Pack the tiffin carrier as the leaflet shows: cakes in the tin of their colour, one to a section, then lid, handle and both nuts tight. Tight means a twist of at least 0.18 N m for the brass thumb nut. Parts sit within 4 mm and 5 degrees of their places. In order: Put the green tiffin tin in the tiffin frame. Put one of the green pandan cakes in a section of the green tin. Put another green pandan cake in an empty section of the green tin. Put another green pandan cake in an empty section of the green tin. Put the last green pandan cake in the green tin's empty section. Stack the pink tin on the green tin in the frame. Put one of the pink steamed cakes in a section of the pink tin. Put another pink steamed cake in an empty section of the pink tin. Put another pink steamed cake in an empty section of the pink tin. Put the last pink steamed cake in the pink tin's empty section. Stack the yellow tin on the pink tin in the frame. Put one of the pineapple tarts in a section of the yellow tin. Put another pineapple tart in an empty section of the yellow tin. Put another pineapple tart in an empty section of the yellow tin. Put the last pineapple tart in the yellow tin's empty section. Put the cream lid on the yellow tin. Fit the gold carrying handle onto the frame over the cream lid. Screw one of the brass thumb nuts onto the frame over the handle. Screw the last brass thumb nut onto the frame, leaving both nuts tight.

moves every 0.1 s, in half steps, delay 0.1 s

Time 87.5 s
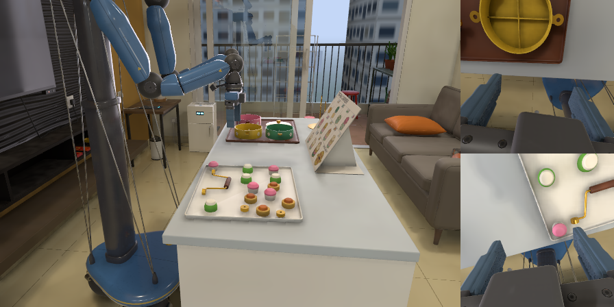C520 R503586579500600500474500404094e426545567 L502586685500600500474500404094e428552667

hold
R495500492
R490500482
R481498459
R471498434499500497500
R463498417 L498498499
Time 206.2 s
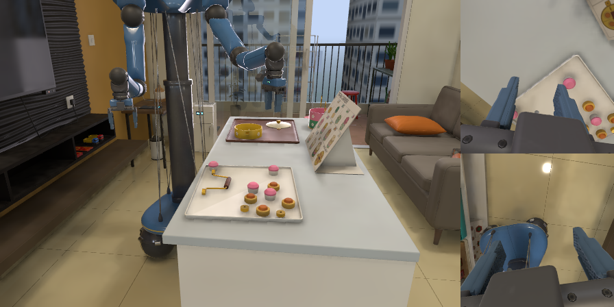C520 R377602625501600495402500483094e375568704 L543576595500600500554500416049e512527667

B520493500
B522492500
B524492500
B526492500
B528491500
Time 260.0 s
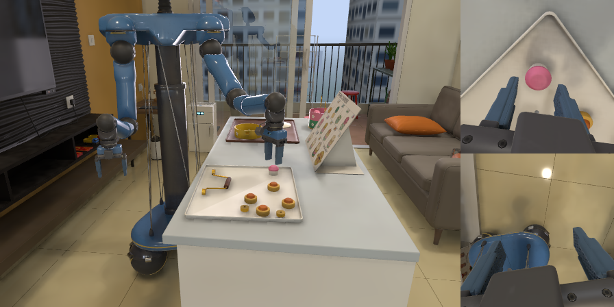C520 R372644588501600495402500483094e370610666 L541619559500600501554500416051e508570631

hold
L502508501
L502518501
L502532501
L502542501500500500497
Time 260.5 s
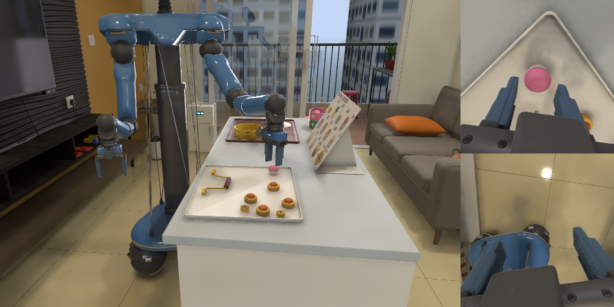C520 R372644588501600495402500483094e370610666 L541622559500600500555500416051e508570631

L502536501
L500524500
L500512500
hold
L500500500498500499497
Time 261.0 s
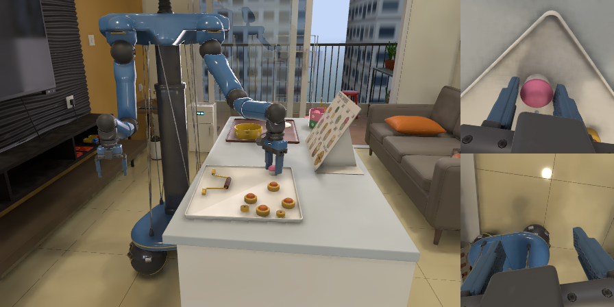C520 R372644588501600495402500483094e370610666 L541629559500600500555501416048e508571631

hold
L500498500500500500497
L500498500
L500500500500500500497
hold
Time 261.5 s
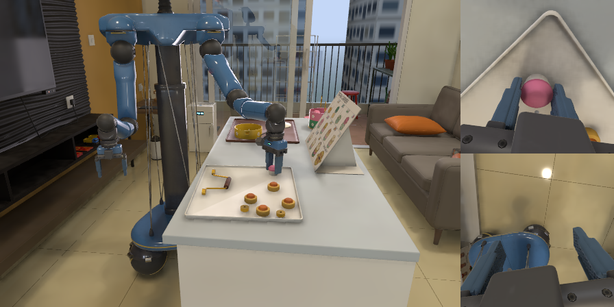C520 R372644588501600495402500483094e370610666 L541629559500600500555500416040e508571632

hold
L500500500500500500497
hold
hold
L500486500500500500497
L500474500
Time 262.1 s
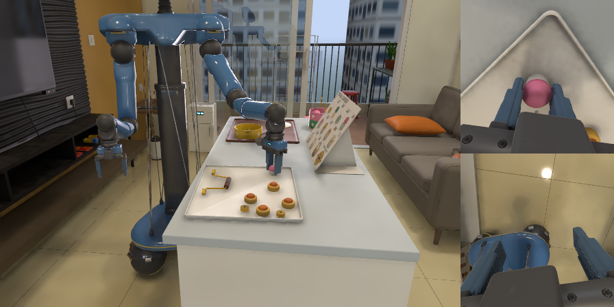C520 R372644588501600495402500483094e370610666 L541628559500600500555500416037e508571632

L500468500
L499470502
L499480502500500500497
hold
hold
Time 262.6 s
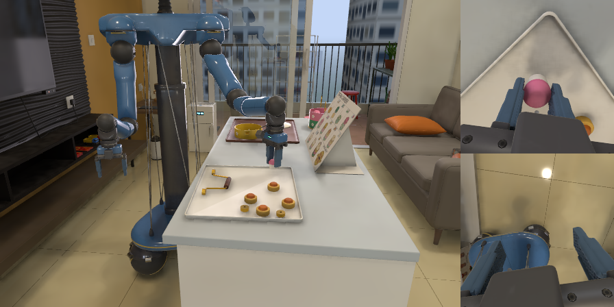C520 R372644588501600495402500483094e370610666 L541622559500600500555500416034e508571631

hold
B499500500
B492503500
B480507500
B466511500
B455514500
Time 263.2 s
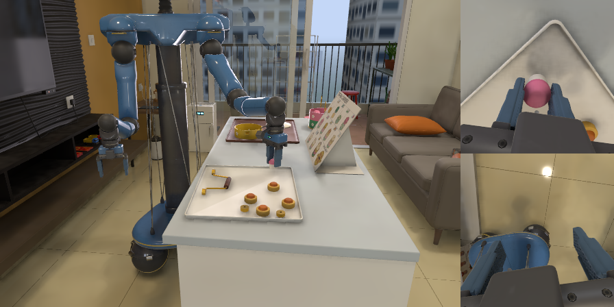C520 R373645595501600496402500483094e371610675 L542623566500600501555501416034e509571640

B448516500
B445517500
B446517500
B451516499
B459513500
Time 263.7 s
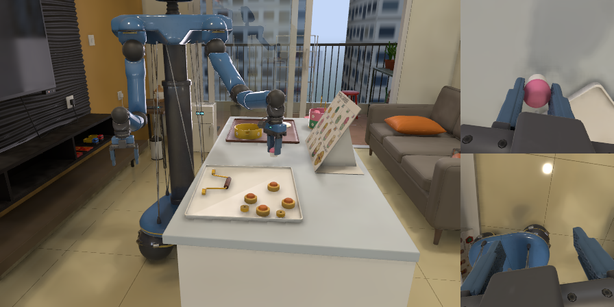C520 R377644627501600495402500483094e375610705 L546622598500600500555500416034e513571670

B471509500
B484505500
hold
hold
hold
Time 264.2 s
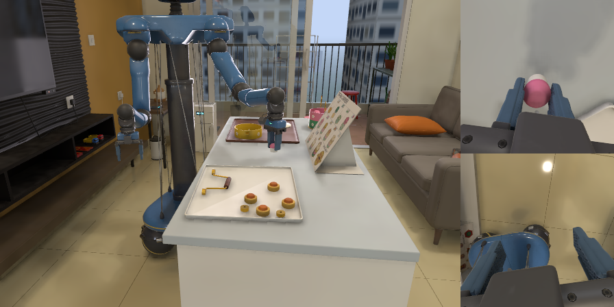C520 R378644635501600495402500483094e376610713 L547622606500600500554500416034e514571678

hold
hold
hold
hold
hold
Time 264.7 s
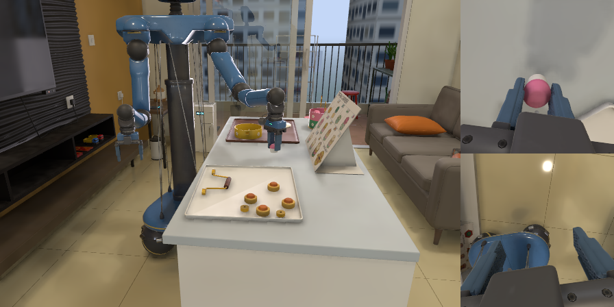C520 R378644635501600495402500483094e376610713 L548622606500600500555500416034e514571678

hold
hold
L507496512495500497500
L514494523489500495500
L524490544489500495500
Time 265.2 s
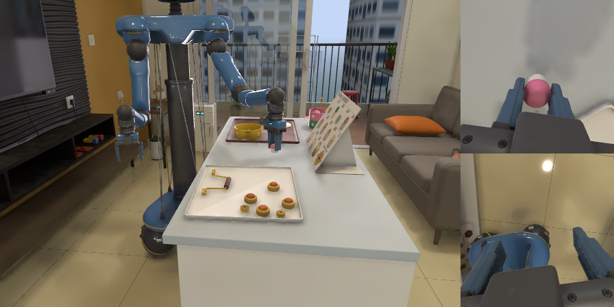C520 R378644635501600495402500483094e376610713 L549622608502600496554496416034e514575682

L535486565490498494500
L541484581491498492500
L544484590493498493500
L548482592493498493500
L548482592494498491500
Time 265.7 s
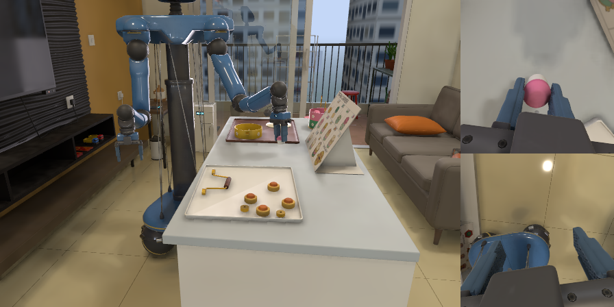C520 R378644635501600495402500483094e376610713 L561617629508599487555484418034e515590698

L548482592493498488500
L549482591493498488500
L549482591495498490500
L549482593496498488500
L549482593497498486500
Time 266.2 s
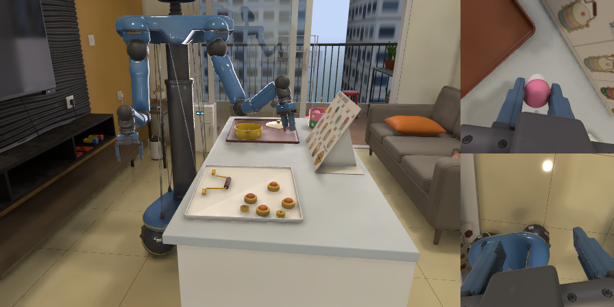C520 R378644635501600495402500483094e376610713 L574612654519596480554473420034e515598714

L549480593498498485500
L549480593498498485500
L548482592500496486500
L548482592501496487500
L549480593503496488500
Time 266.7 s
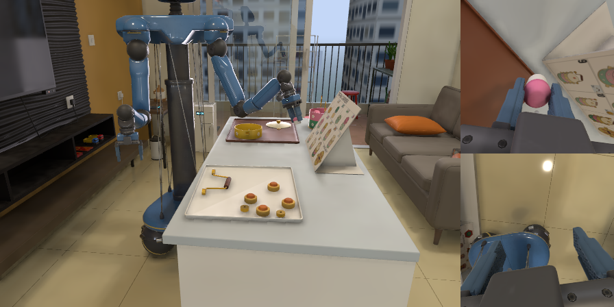C520 R378644635501600495402500483094e376610713 L588607680532592479552464422034e516602726

L549480593505496489500
L552482593508496491500
L556482590509496494500
L558482587509496496500
L560482584509496501500
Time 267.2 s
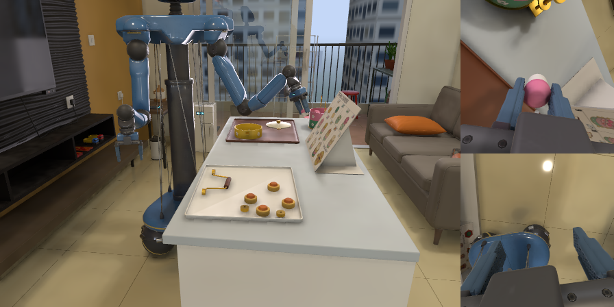C520 R378644635501600495402500483094e376610713 L604602705539591486552465422034e523600733

L564482581510496504500
L568482579511498509500
L569482577511498512500
L570482573509498515500
L572484570507498519500
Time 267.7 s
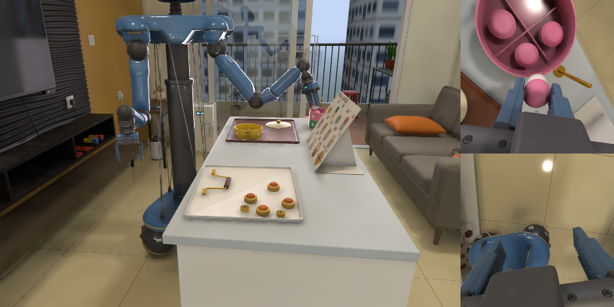C520 R378644635501600495402500483094e376610713 L623598726531595495556478420034e541589738

L573484568505498522500
L571486564505498522500
L560506555503498521500
L544530542503498521500
L523536524500498522500
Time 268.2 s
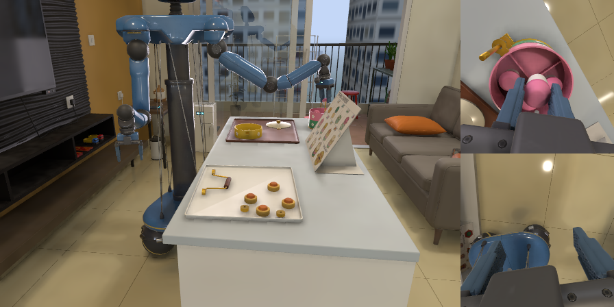C520 R378644635501600495402500483094e376610713 L640599742509600499561494421034e560567745

L506528506500498519500
L498516499500500512500
hold
hold
hold
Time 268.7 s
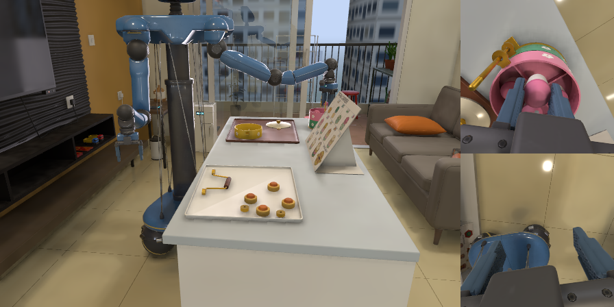C520 R378644635501600495402500483094e376610713 L641602742500600499561500421034e563561745

L501508498
L502518497
L501530498
L501540498
L498542499
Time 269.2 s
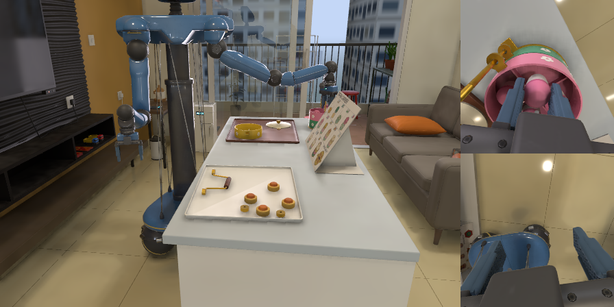C520 R378644635501600495402500483094e376610713 L641609742500600499561500421034e563562745

L500538500
L500526500501500498500
L500516500500500500513
L500506500500500500500
hold
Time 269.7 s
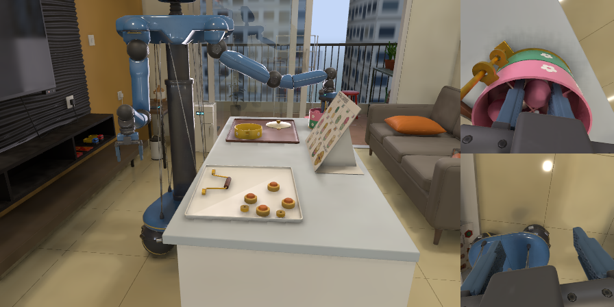C520 R378644635501600495402500483094e376610713 L641615742500600500561500421034e562563745

hold
L500500500
hold
hold
hold
L500490500
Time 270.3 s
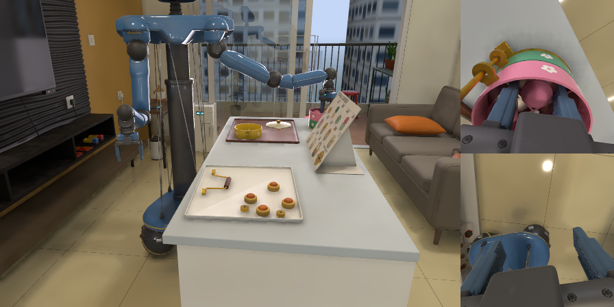C520 R378644635501600495402500483094e376610713 L641616742500600500561500421047e562564745

L500476500
L500460500
L498450499
L500456500
L500472500500506500500
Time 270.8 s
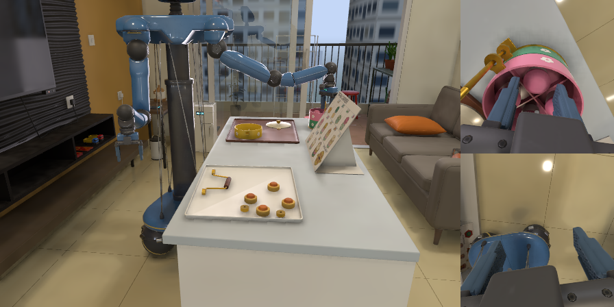C520 R378644635501600495402500483094e376610713 L641606742500600500561500421047e563562745

L499486502500540500500
L500496500500576500500
L500500500500590500500
L500500500500594500500
L500500500500596500500
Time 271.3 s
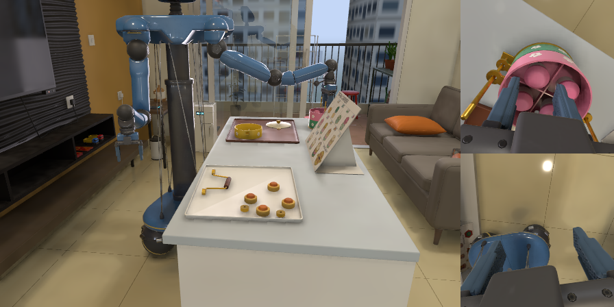C520 R378644635501600495402500483094e376610713 L641604742500600500500500400047e563561745

L500500500500594500500
L500500500500594500500
L500500500500594500500
L500498500500594500500
L499498502500594500500
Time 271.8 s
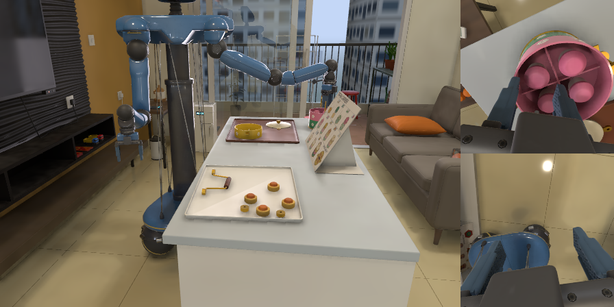C520 R378644635501600495402500483094e376610713 L642604742499600500422499437047e563561745

L499500502500594500500
L500500500500594500500
L500500500498594499500
L500498500498588499500
L500500500500554500500
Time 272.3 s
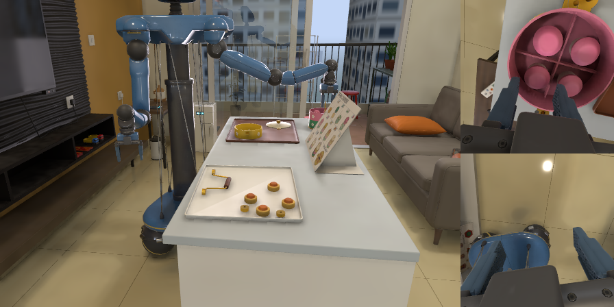C520 R378644635501600495402500483094e376610713 L641604742500600500402500520047e563561745

L500500500500518500500
hold
L500498500501500498500
hold
L498500499500500500500
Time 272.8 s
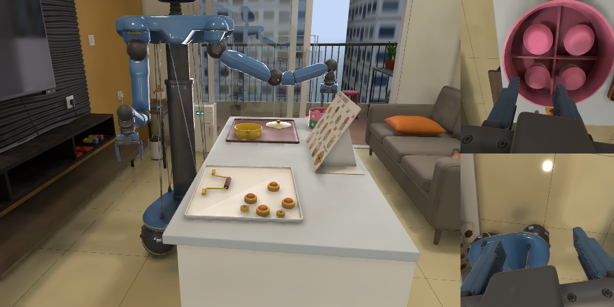C520 R378644635501600495402500483094e376610713 L642604742500600500404500528047e563561744

hold
R500492500e500492500 L499492502e500492500
R500480500e500480500 L499480502e500480500
R500468500e500468500 L500466500e500466500
R499456502e500460500 L500456500e502458501
R500446500e499458497 L500446500e503454499
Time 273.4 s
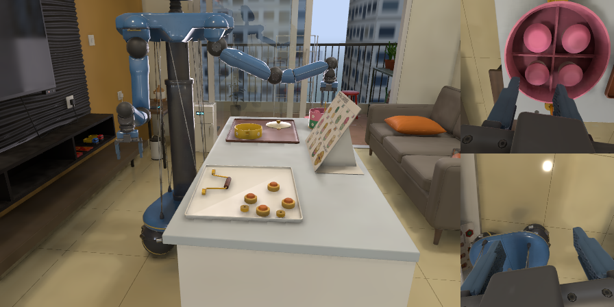C520 R378639635501600495402500483094e376604713 L641599742500600500404500528047e563555745

R500448500e500458496 L500448500e502456501
R500456500e501460498 L500456500e500458500
R500460500e500460500 L500460500e500460500
R500460500e500460500 L499460502e500460500
R500460500e500460500 L499460502e500460500
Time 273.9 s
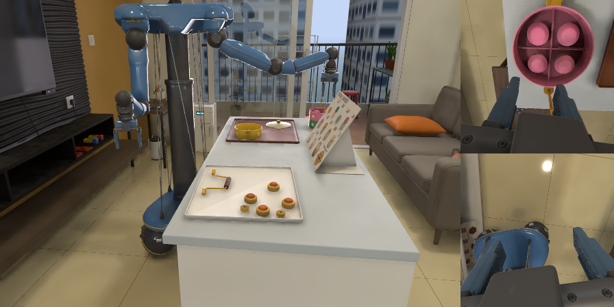C520 R378626635501600495402500483094e376593713 L642586742500600500404500528047e563543745

R498462499e500460500 L500460500e500460500
R498464499e499460502 L500462500e500460500
R500460500e500460500 L500460500e500460500
R499460502e500460500 L498460499e500460500
R500460500e499460502 L500460500e500460500
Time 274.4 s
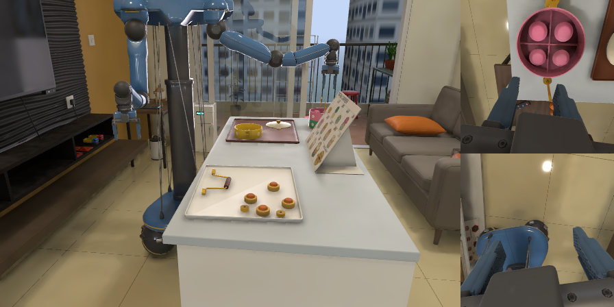C520 R378615635501600495402500483094e376582713 L642575742500600500404500528047e563532745

R500468500e501460503 L500468500e500462500
R500480500e500468504 L499480502e497470501
hold
hold
hold
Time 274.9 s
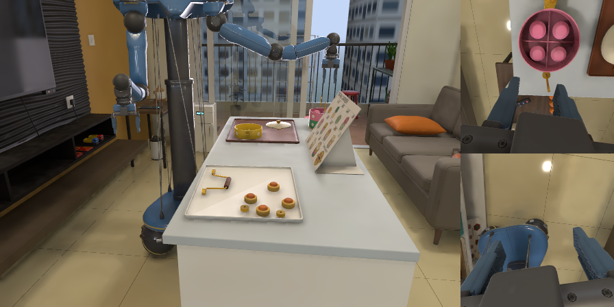C520 R378610635501600495402500483094e376575713 L641569742500600500404500528047e563526745

hold
R500498500
L497498498499500497497
L490502494499504490500
L477510488501510484500
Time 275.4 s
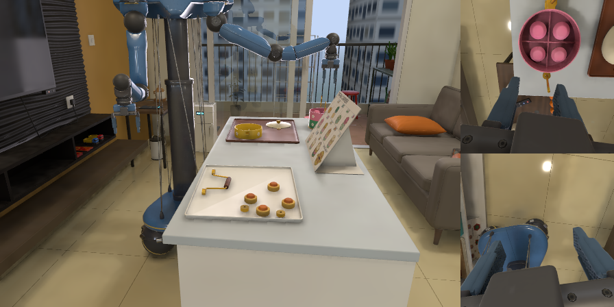C520 R378609635501600495402500483094e376575713 L641569741503600500404503529044e561530744

L455520478501518484497
L435526468501524487500
L420530461503530488497
L413534458503532488500
L410536459503532488497
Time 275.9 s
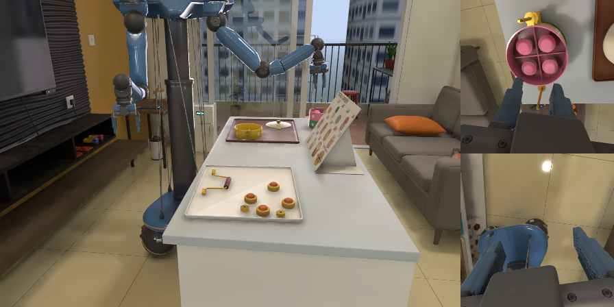C520 R378609635501600495402500483094e376575713 L623577733517598499415516551038e541554741

L410536459502534489500
L411536457504534490497
L409536456503532492500
L408536458503532495497
L408536458505532496500
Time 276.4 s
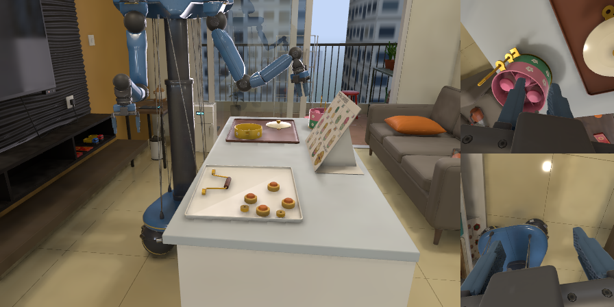C520 R378609635501600495402500483094e376575713 L597586722526597495436521574029e515570740

L409536456504532498497
L408536458502532501500
L408536458504534505500
L408536458506534506500
L405536459505532508500
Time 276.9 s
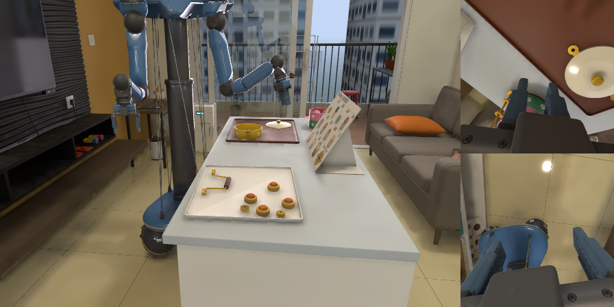C520 R378609635501600495402500483094e376575713 L572596711523597491463517591026e493576743

L405536459506532509500
L405536459505532510500
L404536460506532513500
L404536460507534512500
L409536461507532512500
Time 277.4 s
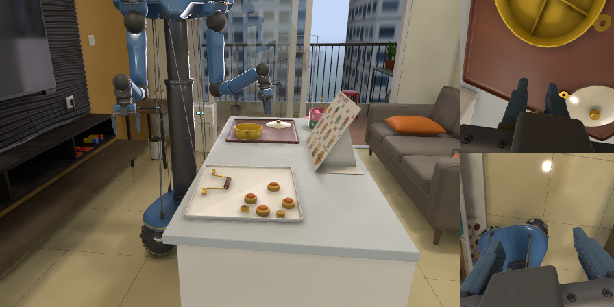C520 R378609635501600495402500483094e376575713 L545606700511599493492508599026e479577749

L417532463507530512500
L428528471507524512500
L451520480509516513500
L471510489508510510500
L487504494506504506500
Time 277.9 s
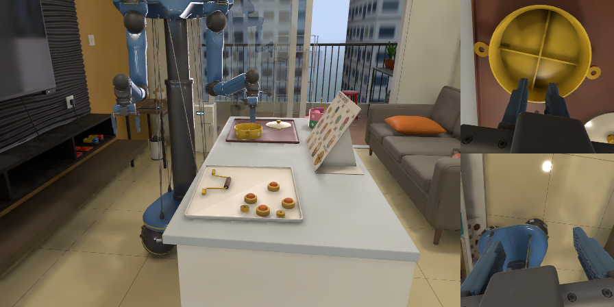C520 R378609635501600495402500483094e376575713 L528613694501600499511501599026e477576752

hold
hold
L500508500
L500520500
L502538501
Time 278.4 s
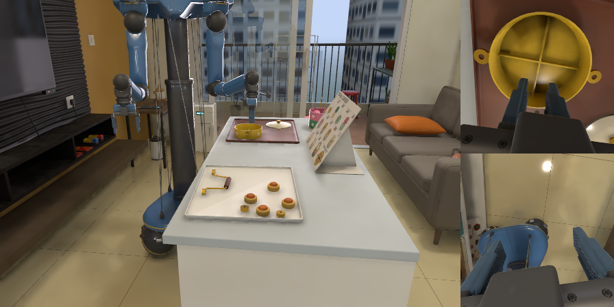C520 R378609635501600495402500483094e376575713 L528615694500600500511500599026e477576752

L502550501
L499554502
L499552502498500499474
L499542502
L502526501
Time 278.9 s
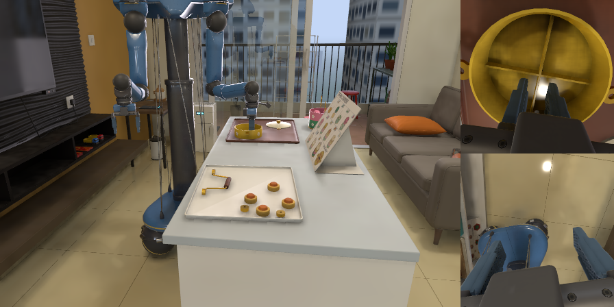C520 R378609635501600495402500483094e376575713 L528629694500600500511500599021e476576754

L502512501
hold
L500502500
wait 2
L502490501
L506478502500498500500
L517474506500490500500
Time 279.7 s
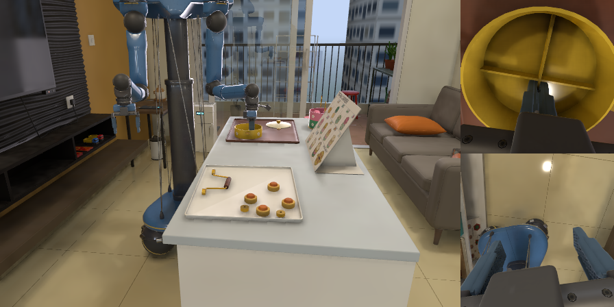C520 R378609635501600495402500483094e376575713 L528629694500600500511500599002e476576754

L530476512500478500500
L540474516500470500500
L546474517502468501500
L549474520502466501500
L549474520500466500500
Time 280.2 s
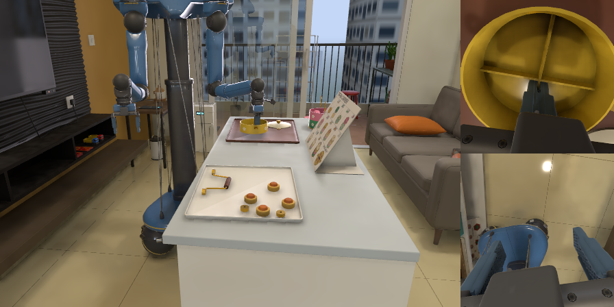C520 R378609635501600495402500483094e376575713 L538622698500600500487500599002e480577749

L549474520500466500500
L546474520501466498500
L548472519499468497500
L549472520499468497500
L549474520498466499500
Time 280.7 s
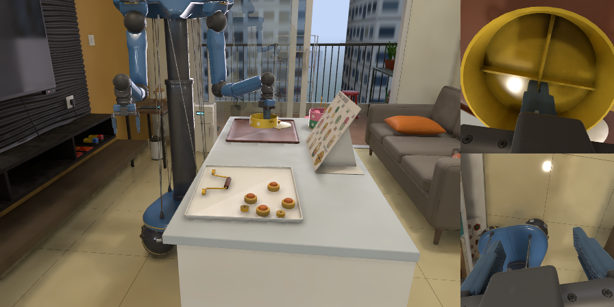C520 R378609635501600495402500483094e376575713 L552615703501600499456501590002e487576744

L549474520499466497500
L550474518498466496500
L550474518496466495500
L549474520497466493500
L549474520497468493500
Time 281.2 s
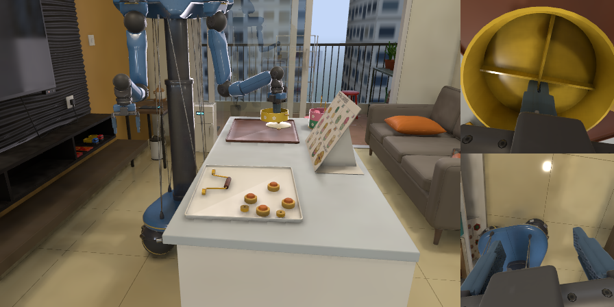C520 R378609635501600495402500483094e376575713 L566609708504600498429505571002e496575741

L549472520495468492500
L550472518494466494500
L549474520496466495500
L549474520496466495500
L549474520496466495500
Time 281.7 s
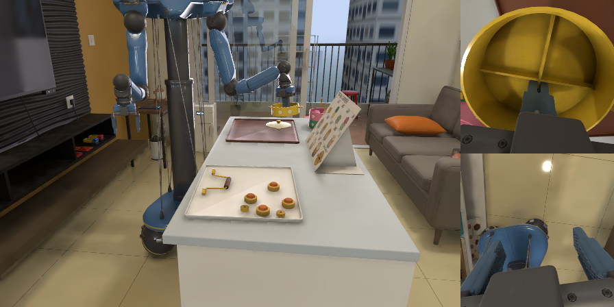C520 R378609635501600495402500483094e376575713 L580602713511599496411511544002e505573739

L549472520497468498500
L549472520497468498500
L548474519497466498500
L548474519496466500500
L549472520496466500500
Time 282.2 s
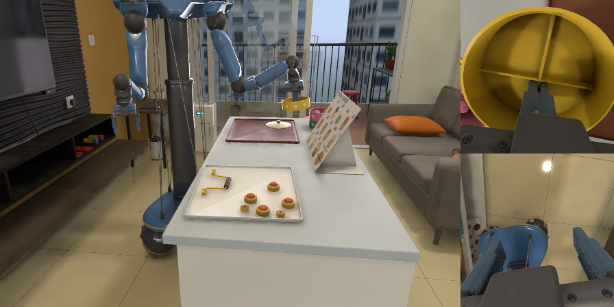C520 R378609635501600495402500483094e376575713 L594595717514599497402514513002e516569738

L549472520496468500500
L548474521496468500500
L546474520496466500500
L546472520496466502500
L548472519496468502500
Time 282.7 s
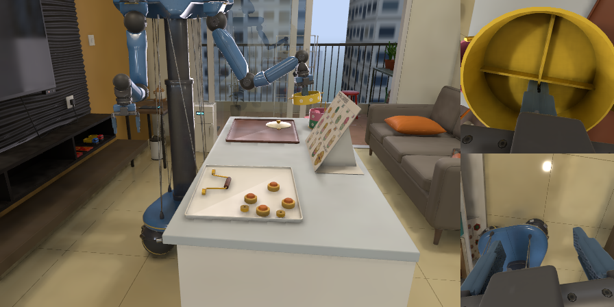C520 R378609635501600495402500483094e376575713 L607588723514599497403514481002e529563738

L548472519496468502500
L546474520498466503500
L546474520497466505500
L546472520497466508500
L544472521499466509500
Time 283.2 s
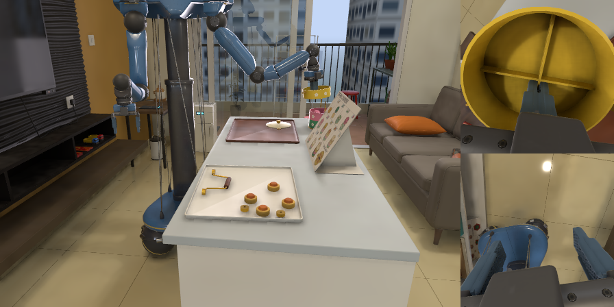C520 R378609635501600495402500483094e376575713 L621581728510599499413508451002e543552739

L539476518499468509500
L532482513499468509500
L526486512498466506500
L520490510500466504500
L518494509500468504500
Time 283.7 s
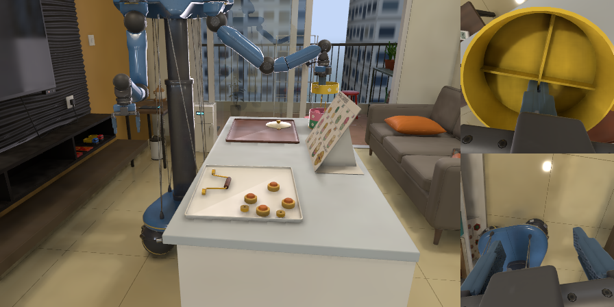C520 R378609635501600495402500483094e376575713 L630577732502600500433501426002e553541740

L521498508501470503500
L529508511500470500500
L535520513500470500500
L529532511500468500500
L518540509500468500500
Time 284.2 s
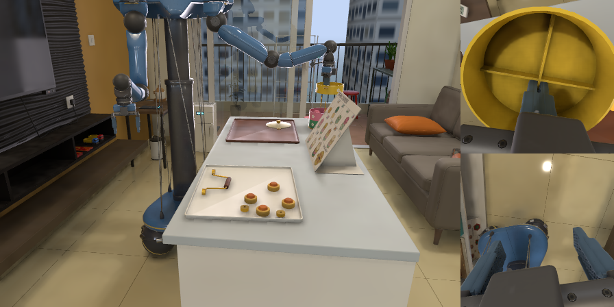C520 R378609635501600495402500483094e376575713 L638580734499600500458500409002e559532741

L508548505499466497500
L503548502499468497500
L498542499500476500500
L500526500500482500500
L500512500
